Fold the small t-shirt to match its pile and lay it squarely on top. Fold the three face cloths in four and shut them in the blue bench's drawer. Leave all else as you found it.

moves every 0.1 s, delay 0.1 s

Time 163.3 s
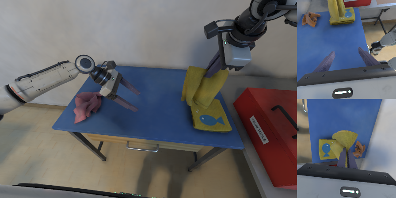C548 R558570344504591541510459591007e613515269 L485608340569572496496498400098e389560287 E506549

R524497511508500499500 L514502510500501491507
R522497510508500499500 L514502510500501491500
R521498509507500499500 L514501510500501491508
R519498508507500499500 L514501510500502491500
R517498508507500499500 L514501510501502491507e514508505
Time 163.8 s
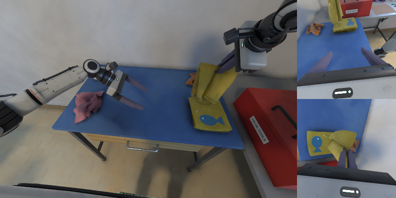C548 R570568349506584554509446584007e620518261 L493609346580560493492498400121e395567290 E506549

R516499507506500499500 L514501510500501491500
R514499505504500499500 L512500510500501491500
R507499503502500500500 L508501506
R502499501501500500500
L500500500
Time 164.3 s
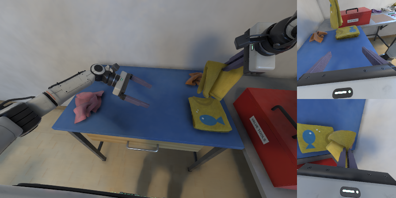C548 R578568352507579561508439579007e624521256 L500609351588547490489500401128e403571292 E506549

hold
R500500500
hold
L499500501
R500500501
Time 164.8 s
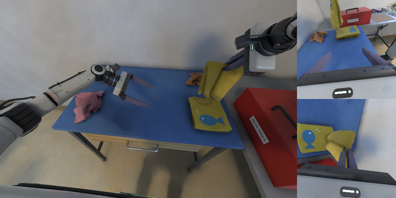C548 R578568352507579561508439579007e624521256 L500609351588547491489500401128e403571292 E506549

hold
hold
hold
hold
hold
